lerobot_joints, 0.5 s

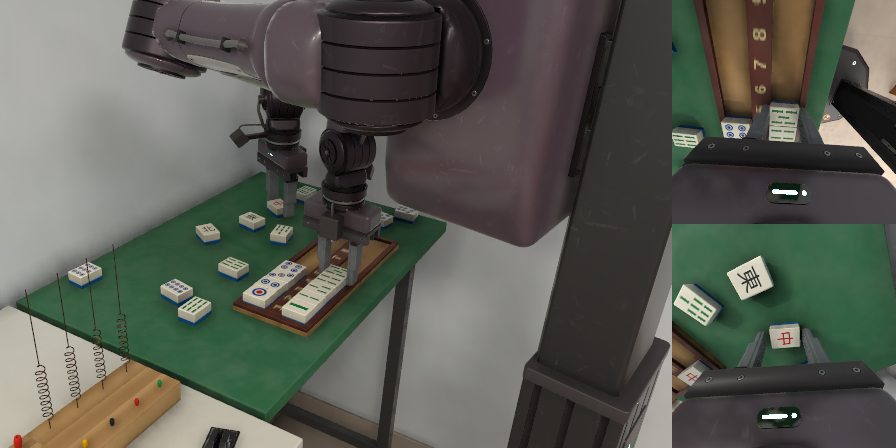R joints 97 24 -132 75 -53 15 -108, 556 -198 19, 0 0 -100, 95 -30 0, 52. L joints 87 -2 -113 102 -68 -8 113, 308 -63 28, 0 0 -100, -99 -17 0, 39. Torso joints 744. Base. Camera -237 686 568, 53 -72 -44, -78 -62 6
{"right_j1.pos": 96.5, "right_j2.pos": 24.0, "right_j3.pos": -131.6, "right_j4.pos": 75.2, "right_j5.pos": -53.1, "right_j6.pos": 14.9, "right_j7.pos": -108.3, "right_grip.pos": 47, "left_j1.pos": 86.9, "left_j2.pos": -2.3, "left_j3.pos": -113.1, "left_j4.pos": 102.0, "left_j5.pos": -68.0, "left_j6.pos": -7.9, "left_j7.pos": 113.0, "left_grip.pos": 35, "t1.pos": 743.8, "forward.pos": 0.0, "left.pos": 0.0, "turn_left.pos": 0.0}

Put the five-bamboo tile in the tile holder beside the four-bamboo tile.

{"right_j1.pos": 96.5, "right_j2.pos": 24.0, "right_j3.pos": -131.7, "right_j4.pos": 75.0, "right_j5.pos": -53.1, "right_j6.pos": 15.1, "right_j7.pos": -108.4, "right_grip.pos": 27, "left_j1.pos": 86.8, "left_j2.pos": -2.1, "left_j3.pos": -113.2, "left_j4.pos": 101.9, "left_j5.pos": -67.8, "left_j6.pos": -8.0, "left_j7.pos": 112.8, "left_grip.pos": 48, "t1.pos": 745.5, "forward.pos": -0.2, "left.pos": 0.0, "turn_left.pos": 0.0}
